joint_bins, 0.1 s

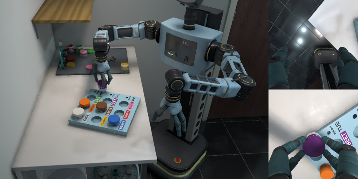R joints 78 52 -67 102 -95 104 145, 479 -240 918, -1 0 -100, 14 99 -1, 34, tips 19 -24 130, 19 27 131, -19 30 131, -19 -28 131. L joints 88 44 -74 85 -93 104 -50, 532 237 949, 0 0 -100, 0 -100 0, 112, tips 19 66 131, 19 -66 131, -19 -66 131, -19 66 131. Torso joints 612. Base. Camera 1218 635 1676, -61 -53 -58, -67 74 2

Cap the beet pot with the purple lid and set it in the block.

130 113 125 116 124 127 126 45 128 128 128 128 128 128 128 128 128 128 128 128 128 128 128 128 128 128 128 255 128 128 128 128 128 128 128 128 128 128 128 128 128 128 128 128
